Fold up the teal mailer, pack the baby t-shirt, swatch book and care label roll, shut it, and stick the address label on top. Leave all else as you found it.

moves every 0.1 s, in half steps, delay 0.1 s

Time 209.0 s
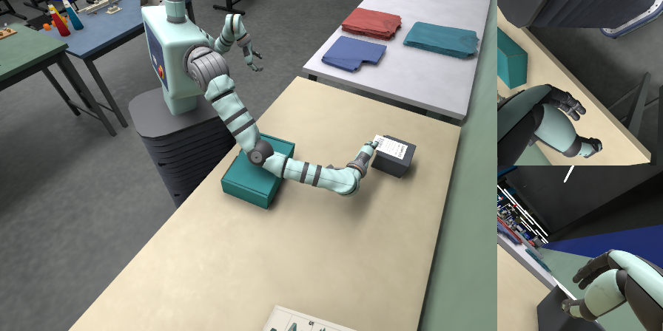C552 R602678396556560557542420543027t513519604i518559605m504559605e504663387 L510663524570562535509443582040t513487605i518434605m503434605e452668571

R496494503
hold
R496494503
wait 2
R517502521
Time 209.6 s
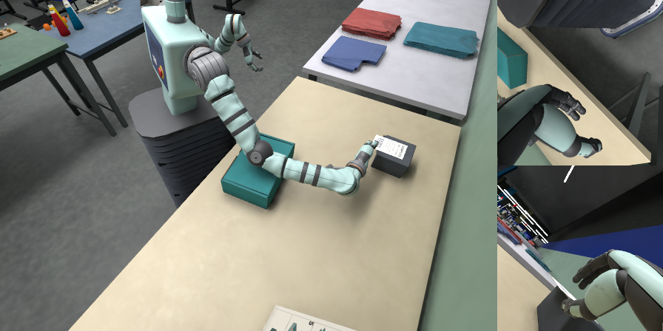C552 R602678397555560557542420543027t513519604i518559605m504559605e503664387 L510663524570562535509443582040t513487605i518434605m503434605e452668571

R534510540t500503500i500497500m500497500
R536510541t500505500i500495500m500495500
R529504533i500495500m500495500
R518498524t500504500i500494500m500495500
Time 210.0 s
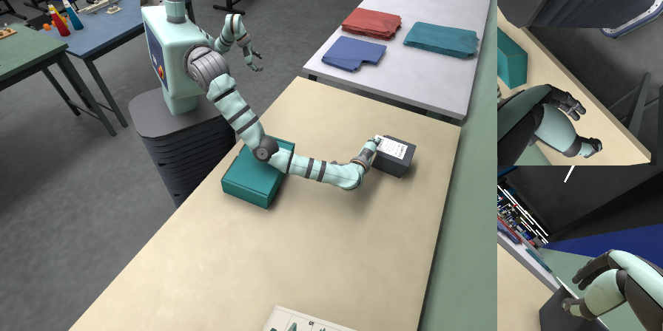C552 R608681403555560558542420543022t513522604i518557605m504557605e509663392 L510663524570562535509443582040t513487605i518434605m503434605e452668571

R508498515t500503500i500494500m500495500
Rt500503500i500494500m500494500
R499496502t499504500i500494500m500494500
Rt499504500i500494500m500494500
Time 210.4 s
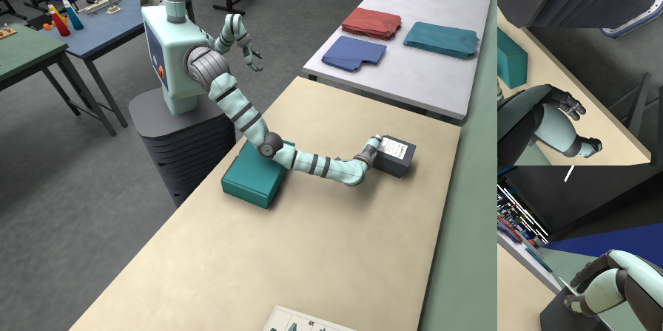C552 R611681407556560557542420543012t513526604i518550606m504550606e512662394 L509663524570562535509443582040t513487605i518434605m503434605e452668571

Rt500504500i500494499m500494499
Rt500504500i500496499m500499499
Rt500504500i500499499
Rt500505500
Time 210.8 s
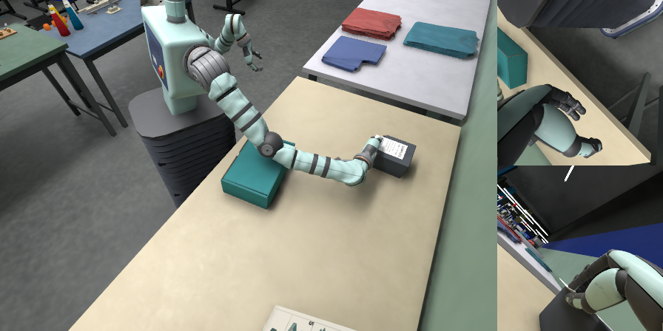C552 R611681407556560557542420543003t513530604i518545606m504546606e512662394 L509663524570562535509443582040t513487605i518434605m503434605e452668571

hold
Rt501510496i499490497m500495498
Rt503521490i498482492m500490495
R499494502t504527483i498477487m501487493
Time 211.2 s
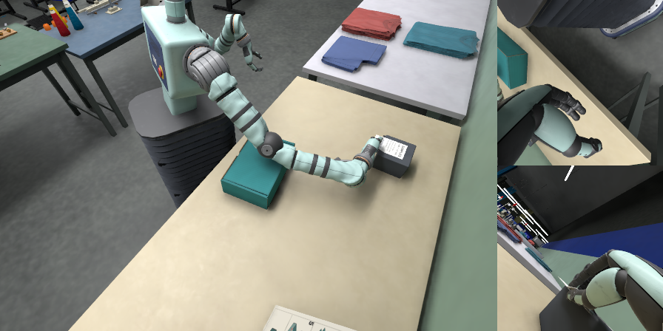C552 R611681406556560557542420543000t513535604i518545605m503547605e512662394 L509663524570562535509443582040t513487605i518434605m503434605e452668571

R498484499t504526485
R499468497i497478488m500487493
R506442492m497489494
R512420488
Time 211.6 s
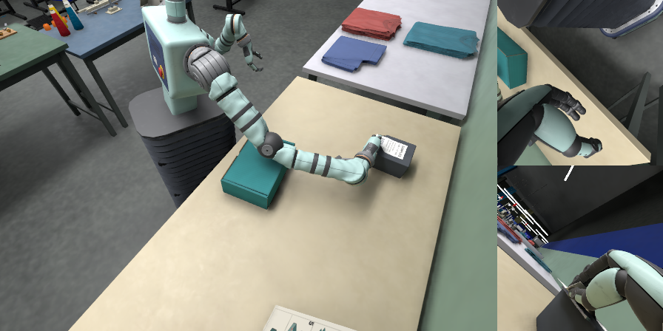C552 R612679407555560557542420543000t513537603i518543605m507545604e512662393 L510663524570562535509443582040t513487605i518434605m503434605e452668571

R513406491t505526485i498480488
R510404494 L499496502497498501500
R498432510501494498500 L512492508491490505500
R485462526499488497500 L527486513484480510500
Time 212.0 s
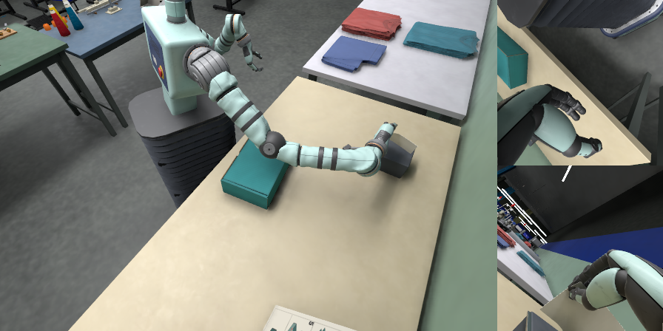C552 R615662404555560557542420543000t512536603i518542605m502544604e514656389 L510663524570562535508443582040t513487605i518434605m503434605e452668571

R476474537498484499500 L538480518477470516500
R470472545498480499500 L545478521472464518500e529474498
R468470549499478497500 L546476524469462519500e529478496
R468470549499478497500 L546476524469462519500e529476496
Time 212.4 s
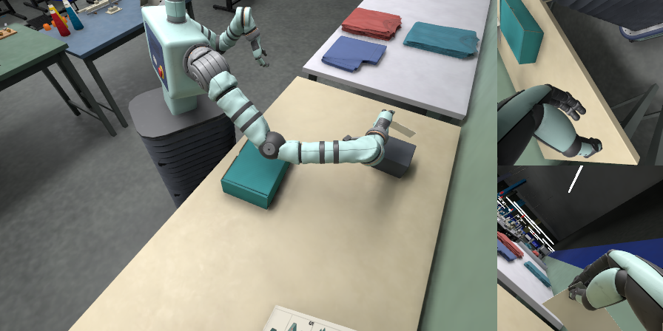C552 R611653412549561563536421549000t512536603i517542605m502544604e513655388 L518660528554575537495459591040t513487605i518434605m503434605e458663572

R468470549498478499500 L548476525469462519500e528474498
R468468549498478499500e504490495 L548476525469462519500e528474498
R468470549499478497500 L546478524470462517500e526476497
R468470549499478497500 L546478524470462517500e525476494
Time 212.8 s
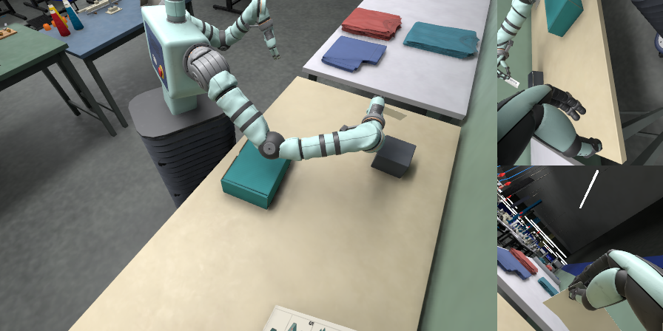C552 R604647423539561569527421555000t512536603i517542605m502544604e513654387 L528656533531591530473479594040t513487605i518434605m503434605e464657572

R468468549498478499500 L547478527470462517500e525474494
R469470547498478499500 L545478526470464517500e525474494
R472472545498480499500 L542480524473466516500e523476493
R476476537498484499500 L534484521479472512500
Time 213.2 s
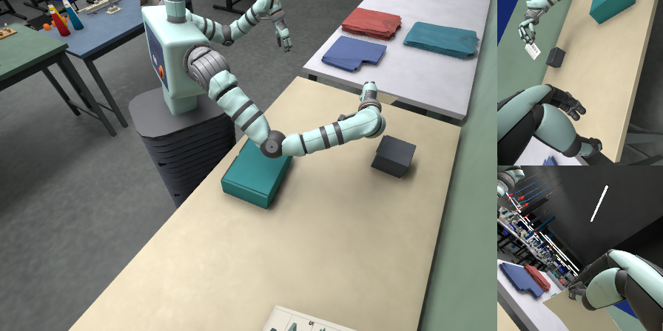C552 R597641434528562573516422560000t512536603i517542605m502544604e515653387 L539652538510599513448494585040t513487605i518434605m503434605e470651571

R484484519 L518490513489484506500
R493492506 L503494504497494501500
hold
hold
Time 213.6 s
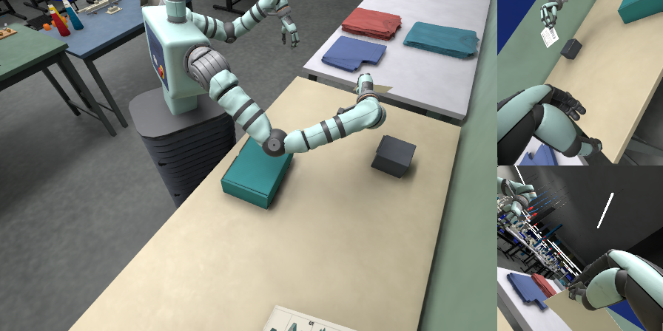C552 R594638439523563575512422562000t512536603i517542605m502544604e516652387 L544650540502600503437499578040t513487605i518434605m503434605e472648571

hold
hold
L496498503
hold
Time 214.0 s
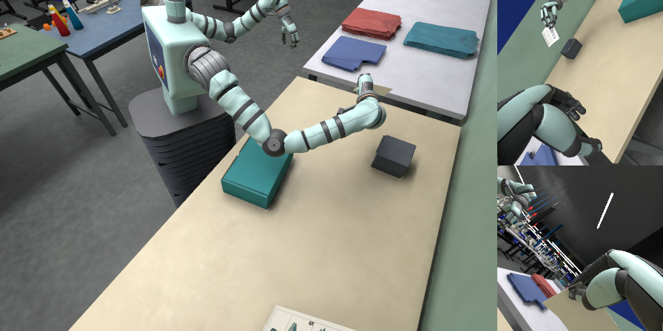C552 R594638439523563575512422562000t512536603i517542605m502544604e516652387 L544650540502600504437499578040t513487605i518434605m503434605e472648571

hold
hold
B499499498
B498498491
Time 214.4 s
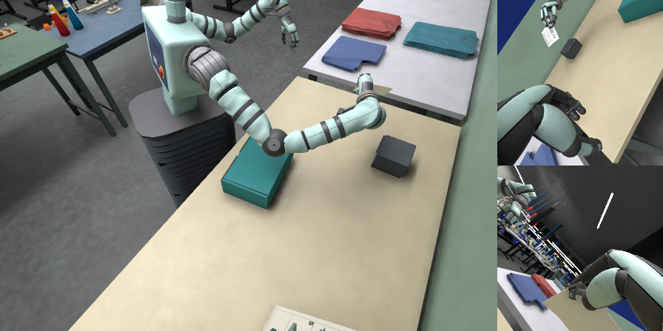C552 R594638439523563575512422562000t512536603i517542605m502544604e516652387 L544650540502600504437499578040t513487605i518434605m503434605e472648571

B495496480
Rt505525486i498479488 B492493469
B489490460
B487489451
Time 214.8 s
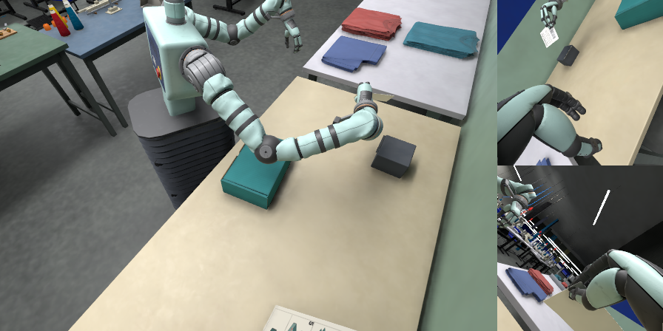C552 R591638427527563573515422561000t512536603i517542605m502544604e509652380 L546650531502600503442499581040t513487605i518434605m503434605e477648565

B484487442
B483486436
L495496502 B481485431
B480484426
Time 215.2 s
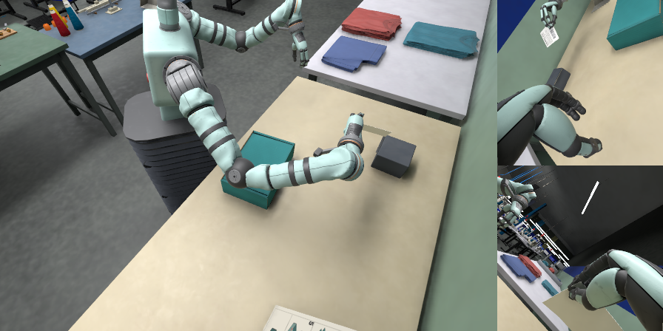C552 R573638386541563566527422557000t512536603i518542605m502544604e488652359 L550650496503600503459499591040t513487605i518434605m503434605e487648547

B479483423
B479483423
B479483423
B479483424
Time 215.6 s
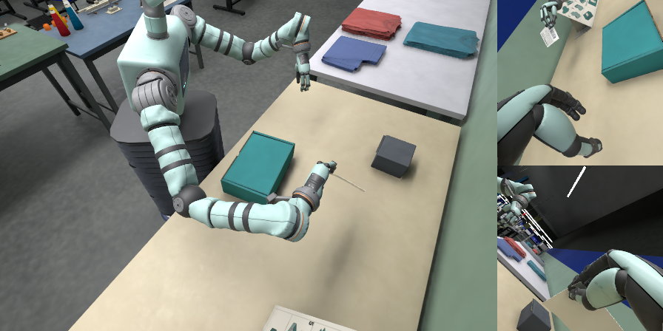C552 R542638342555563555540422549000t512536603i518542605m502544604e453652337 L546650456504600502482498598040t513487605i518434605m503434605e497648520

B480484427
B482485432
B483487438
B485488446
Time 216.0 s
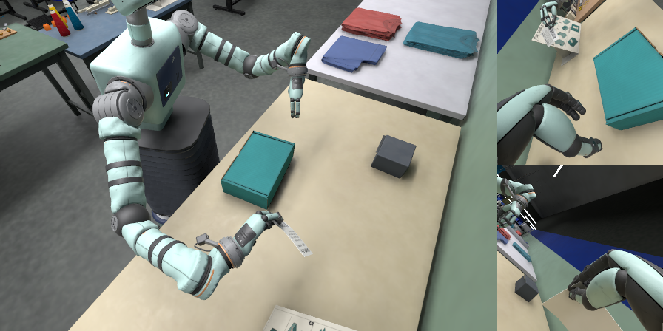C552 R505638310566563541549422539000t512536603i518542605m502544604e416652324 L533650420504600501504498600040t513487605i518434605m503434605e500648493

B488490454
B490492463
B493494473
B496496483
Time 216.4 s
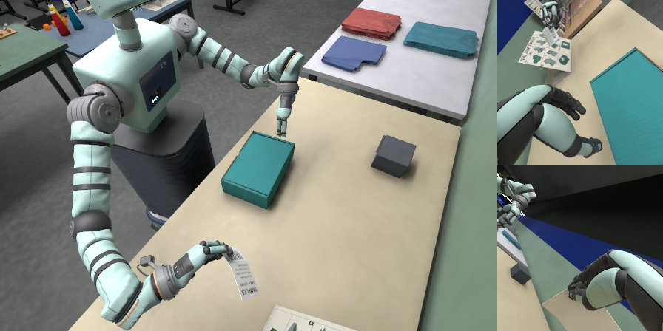C552 R480638295571563532554422532000t512536603i518542605m502544604e391652320 L522650400504600501517498599040t513487605i518434605m503434605e498648475

hold
hold
hold
Ri498478487m502489494
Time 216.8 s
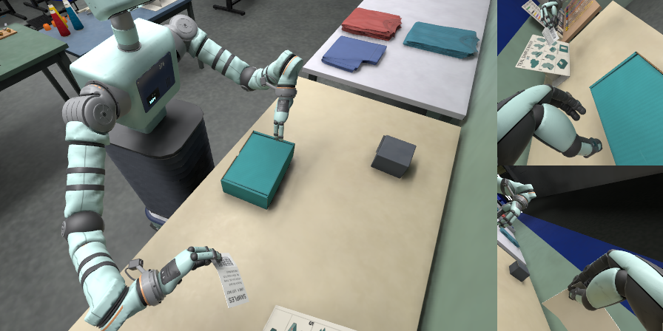C552 R476638293572563531555422531000t512536603i518542605m502544604e386652320 L521650397504600501519499598040t513487605i518434605m503434605e498648471

hold
hold
hold
hold
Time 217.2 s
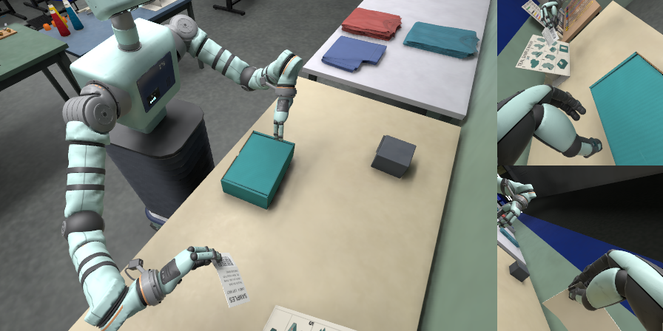C552 R476638293572563531555422531000t512536603i517542605m502544604e386652320 L520650397504600501519499598040t513487605i518434605m503434605e498648471

R505500536500494500500 L498494504
R512506570503488499500 L497490505
R516512594504484497500 L498486508
R520512609504482497500 L498486508499498502500
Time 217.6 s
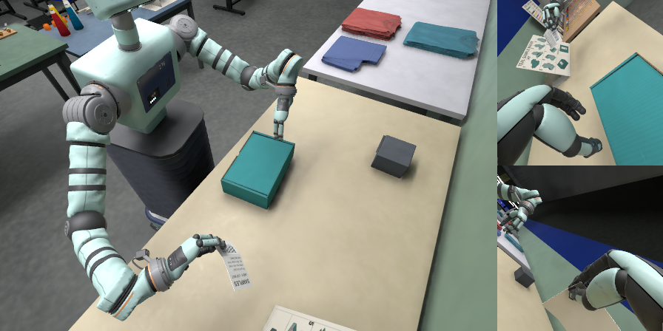C552 R477640300570562534553422532000t512536603i517542605m502544604e385655321 L521649397504600501519499598040t513487605i518434605m503434605e498648472

R522514614505480498500 L498486508
R521514616506480496500 L501486507
R521516616504480495500 L501486507
R522516614505480498500 L502486510499498502500
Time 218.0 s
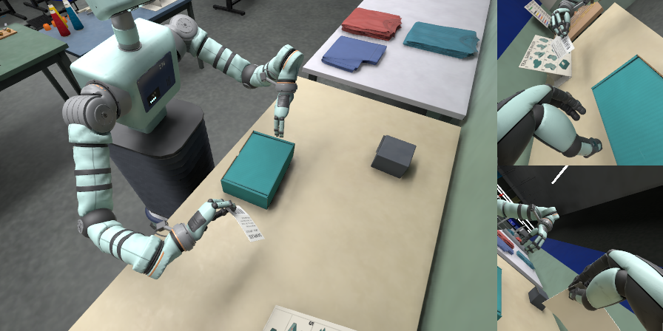C552 R483644328566559547546419537000t512536603i517542605m502544604e386663328 L521647399503600500518499598040t513487605i518434605m503434605e499646472

R522514617505480498500 L504490511
R522514617504478497500 L506494510499498502500
R522514617504478497500 L504500506499498502500
R522516617505480498500 L501506503499498502500
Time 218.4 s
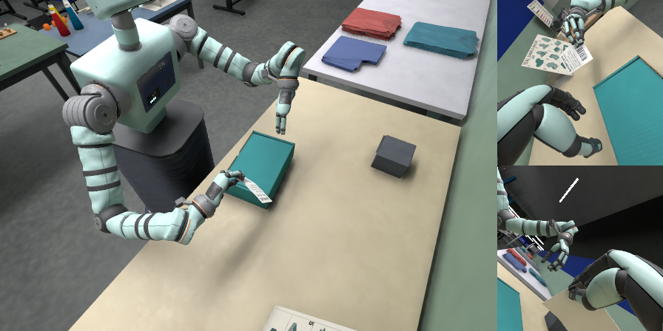C552 R488648353558556559538417541000t512536603i517542605m502544604e391670335 L522645400502600500516500599040t513487605i518434605m503434605e500645474

R522516614505480498500 L499508502501498503500
R522514614504480497500 L497508501
R522514617504480497500 L496508498499498502500
R522516614505480498500 L496508498
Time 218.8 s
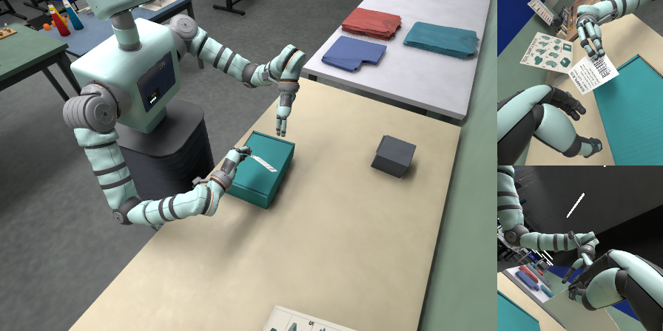C552 R492651376551553568532415543000t512536603i517542605m502544604e399676344 L522648400501600501515499599040t513487605i518434605m503434605e500646474

R520514602505482498500 L496508498
R515510586503486499500 L496506498
R507504550501492498500 L496502500
R501500516
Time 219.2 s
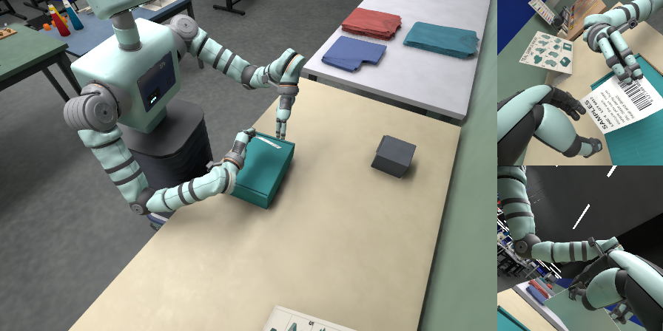C552 R497655398542550576525414544000t512536603i517542605m502544604e407679353 L522650399500600500515500599040t513487605i518434605m503434605e499648473

hold
hold
hold
hold
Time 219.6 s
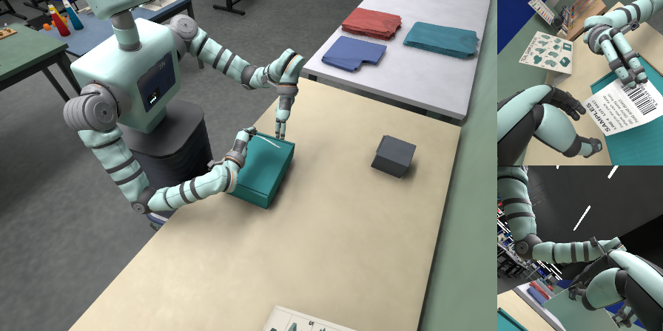C552 R497655400541550576523413544000t512536603i517542605m502544604e408679354 L521650399500600500515500599040t513487605i518434605m503434605e499648473

R498498499 L497496501
hold
R498498499t505524487m502488493
hold
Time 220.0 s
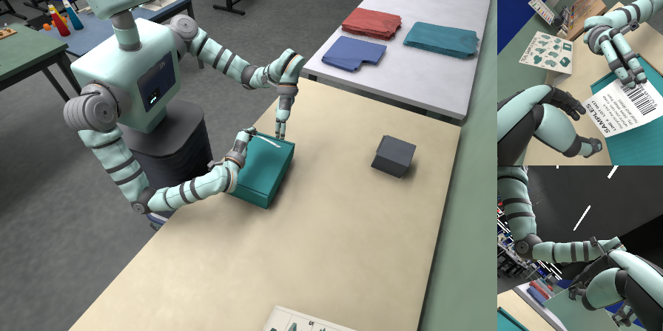C552 R497655400541550576524413544000t512536603i517542605m502544604e408679354 L521650399500600500515500599040t513487605i518434605m503434605e499648473

hold
R497520501m499490494 L490508489
R496542498 L483520474
R488546488 L478532467
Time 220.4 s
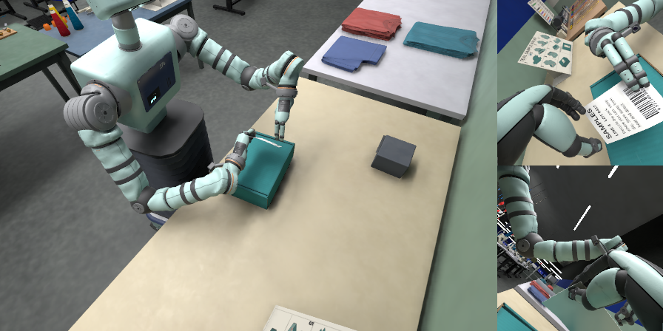C552 R497659400541550576524413544000t512536603i517542605m502544604e408680355 L520652397500600500515500599040t513487605i518434605m503434605e498648472

R481540480m503489494 L474540466e484518486
R479538479 L477548469e488516497
R479534479 L481556475e489516504
R484532482m499490494 L481560484e484524506
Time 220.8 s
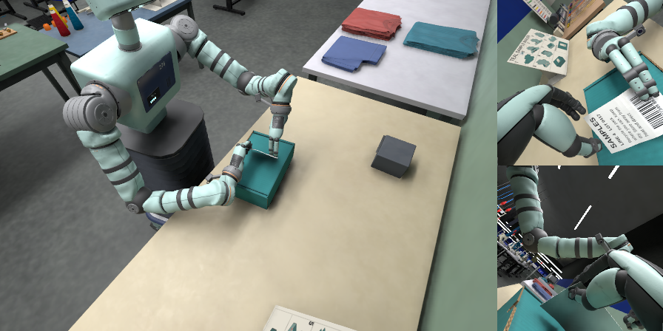C552 R493668395541550576523413544000t512536603i517542605m506544604e402682356 L515662389500600500515500599040t513487605i518434605m503434605e495652470

R486530487 L484562492e486526511
R492516494 L489554499e494516517
Rt503519491i499483491m498492496 L495542502e494512513
Rt501507498i500494498m499497499 L496528503
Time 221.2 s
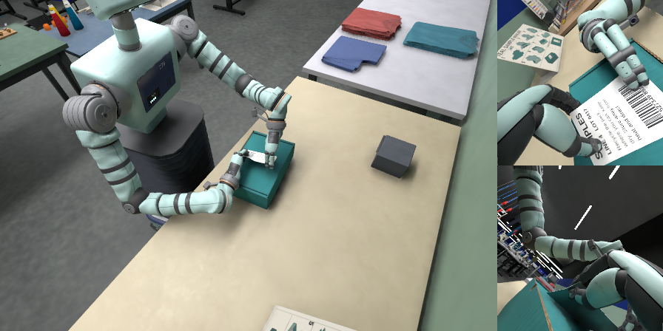C552 R491674393541550576523413544000t513536603i517542605m506544604e399683357 L513675388500600500515500599040t513487605i518434605m503434605e492657473

Rt500499500i500501500m501500500 L496516503
R499498502t500499500i500501500m501501500 L495496506
R502498501t500498500i500502500m501502500 L488486507
R504496502t500498500i500502500m501503500 L470486517
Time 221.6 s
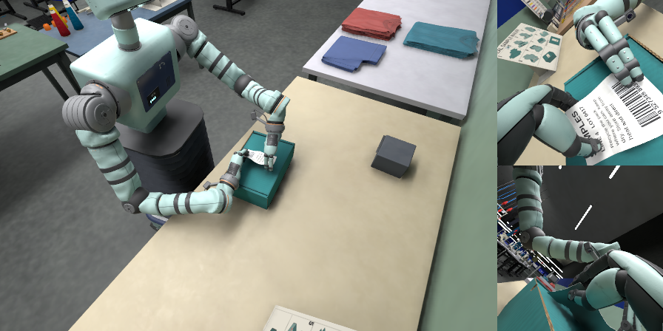C552 R491674393541550576523413544000t512534604i517544605m506545605e399682357 L512677388500600500515500599040t513487605i518434605m503434605e491658474

R503496504t500494500i500507500m501506500 L455496525
Rt500491500i500508500m499507500 L465510519
R496496505t501490500i500507500 L485518508
R485498508t501492500 L495512502
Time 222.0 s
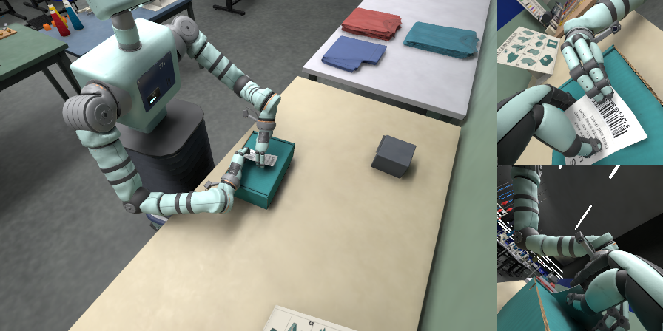C552 R492674393541550576523413544011t512527604i518550605m506551605e400682357 L505678392500600500515500599040t513487605i518434605m503434605e490662478

R473498511t501495500m498502500
R457494511t502498501
R445490503497500501500t503496500i500504500m499504500 L501510503t498500500
R438482477490500506500t505492500i500510500m500510500 Lt497501500
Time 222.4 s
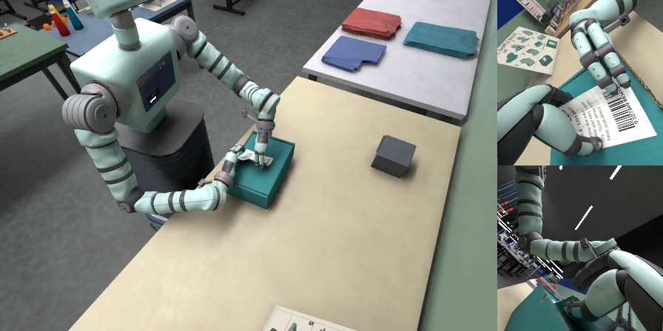C552 R485673395542550576524413544022t510519604i518553605m504554605e394683358 L504678392500600500515500599039t515486605i517435605m503435605e490662478

R438474449481500511500t504485499i500515500m500514500
R450466428473500514500t502485500i500517500m500517500
R470462422471500515500t499486500i500518500m500518500 Lm501499502
R488474450482498509500t498487500i500518500m500518500 Lt497501500
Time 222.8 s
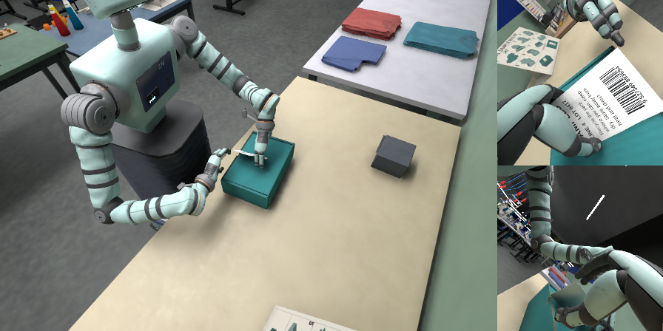C552 R473668383537565566531424557053t514505604i518570605m504570605e383678346 L504678392500600500515500599039t514487604i517435605m503435605e490662478

R496490485t499487499i500513500m500516500
Ri500508499 Lt497500500m501497502
Ri500504499 Li500498501
Rm500502500
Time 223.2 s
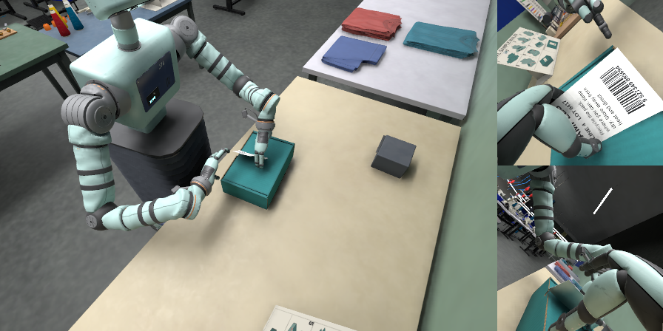C552 R472666378535569563533428561080t513490603i518587605m504588605e382673338 L504678391500600499515501599039t513487604i518435605m504435605e490662478

hold
R502498501 Lm500497501
hold
Lm500496501
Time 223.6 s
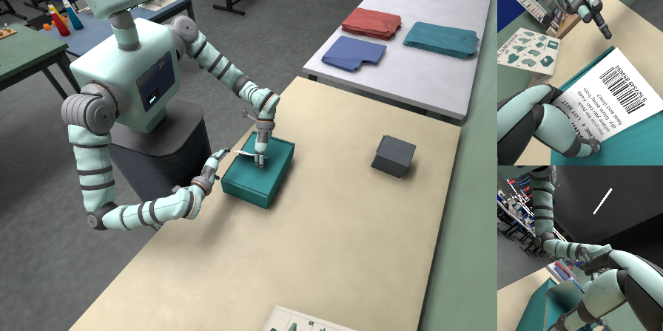C552 R472666378535569563533428561080t513490603i518589604m504590605e382673338 L504678392500600499515501599039t512487604i518435606m504435605e490662478

R501498503
Li501498500
hold
R506496507t500509501i500495501m500494500
R516492518502498501500t500515501i500489501m500489500 Lt500500499i500499500
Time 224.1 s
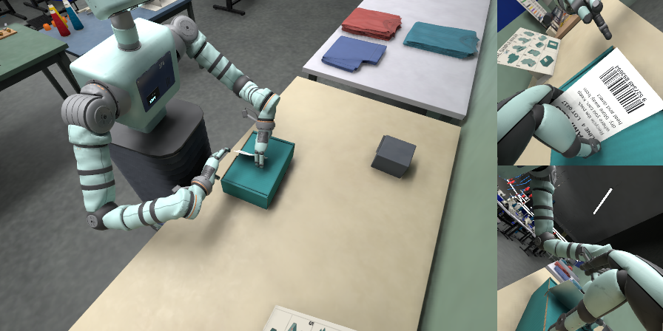C552 R472666379535569563533428561080t513490603i518589604m504590605e382673338 L504678392500600499515501599039t512487604i518434606m504435605e490662478

R522492528503498499500t500515501i500488501m500489500 Lt500500499m500496502
R523492531503498499500t500512500i500489500m500489500e532512517 Lt500501500
R523492531504498497500t500510500i500490500m500488500 Lt501500501
R523496531504498497500t500506500i500490500m500488500 Li500499500m499495502
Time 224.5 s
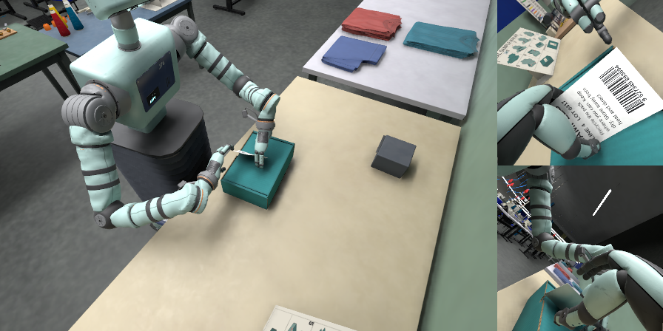C552 R476665384534568565532427560058t513506605i518575606m504577605e388674340 L504678392500600499515501599040t512487604i518434605m504435605e489662478

R521502530503498499500t500505500i500497500m500495500
R519508531503498499500t500499500 Lt501500500
R517514530504496497500t500508499i500496499m500498499
R515520529t500501500i500498500m500498500
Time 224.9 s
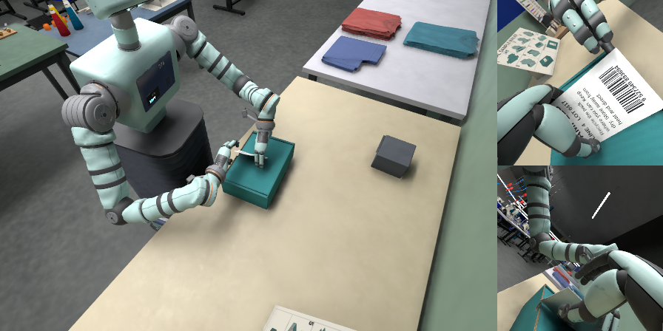C552 R481666390533566567530425559044t513512605i518568606m504568606e393677344 L504678392500600499515501599040t512487605i518434605m503435605e490662478

R509516522503498499500t500507499i500495499m500496499 Lt502500500
R505506509t500498500i501500500m500499500
Ri500501500 Lm500494502
Ri500501500
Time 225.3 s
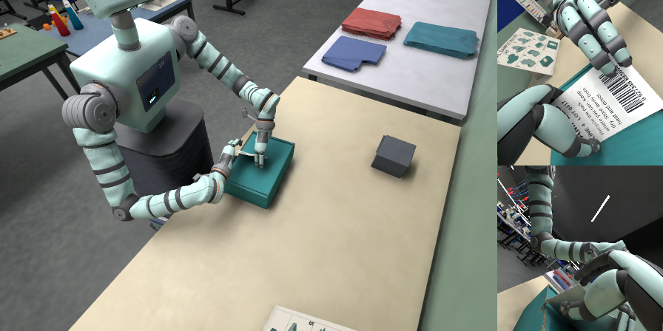C552 R484669395533564569527423558035t513516604i518564605m504565605e396679348 L504678392500600499515501599040t512487604i518434605m503435605e490662478

Rt500504500i500495500m500496500 Lt502500500
Ri500495500
Ri500495500m500495500
Rt500504500i500495500m500496500
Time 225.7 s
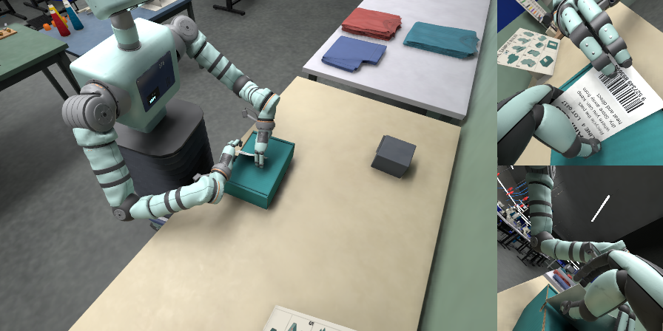C552 R484669395533564569528423558031t513518604i518561605m504562605e396679348 L504678392500600499515501599040t513487604i518434605m504435605e490662478

Rm500496500 Li500500499
Rt500503500i500496500m500496500
Rt499504500i500495500m500496500 Li500501500
Rm500496500
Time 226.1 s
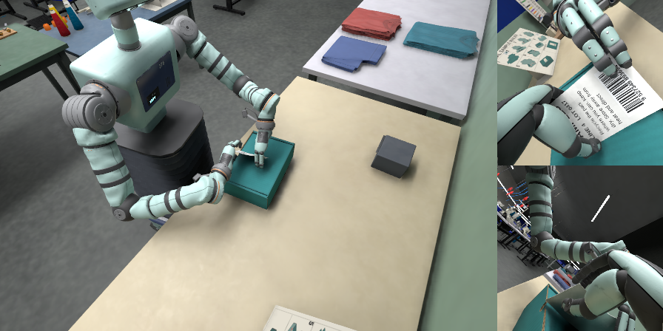C552 R484669395533564569528423558023t513521604i518556605m504557605e396679348 L504678392500600499515501599040t513487604i518434605m504435605e490662478

Rt500504500i500495500m500496500
Rt500504500i500495500m500496500 Lm499493502
Rt500504500i500495500m500496500
Rt500504500i500495500m500496500
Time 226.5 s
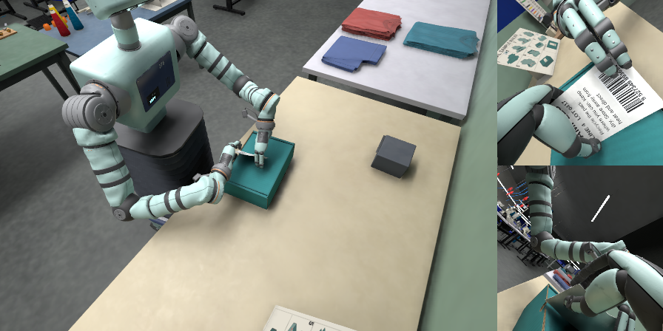C552 R484669395533564569528423558013t513525604i518550605m504552605e396679348 L504678392500600499515501599040t513487604i518435605m503435605e490662478

Rt500504500i500495500m500495500
Rt500504500i500495500m500495500
Rt500504500i500495500m500495500
Rt500504500m500495500
